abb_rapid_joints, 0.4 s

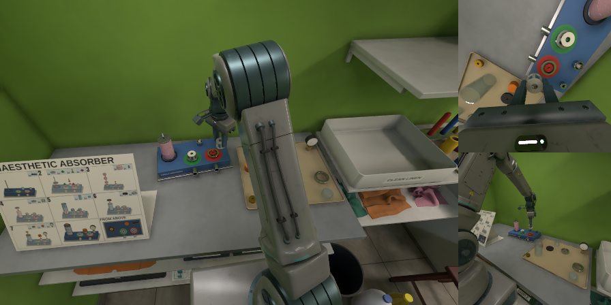R joints -18 32 -12 96 9 53 56, 583 87 160, 0 1 -100, 81 59 0, 32. Torso joints 592. Base. Camera 2 139 723, 67 -10 -73, -15 -99 0
MoveAbsJ [-18.1,31.8,-12.2,96.2,8.6,52.9,56.2], vmax, fine, tool0;
g_MoveTo 31.9;
Set_torso [591.6];
Set_base [0.0,0.0,0.0];

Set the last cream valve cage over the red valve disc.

MoveAbsJ [-17.8,40.4,-9.2,89.2,8.1,51.0,50.8], vmax, fine, tool0;
g_MoveTo 0.1;
